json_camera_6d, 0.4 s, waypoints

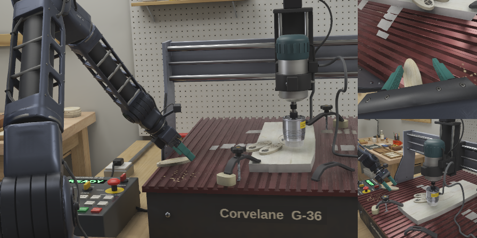R 19 109 1862, 64 65 41, 40 17 -90, 76. Camera 527, -6 -98 -21
{"arm": {"position": [0.019, 0.109, 1.862], "rotation": [0.652, -0.743, 0.149, 0.400, 0.170, -0.900], "gripper": 0.076}}

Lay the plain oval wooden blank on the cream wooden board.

{"arm": {"position": [-0.011, 0.118, 1.872], "rotation": [0.639, -0.748, 0.178, 0.438, 0.164, -0.884], "gripper": 0.076}}
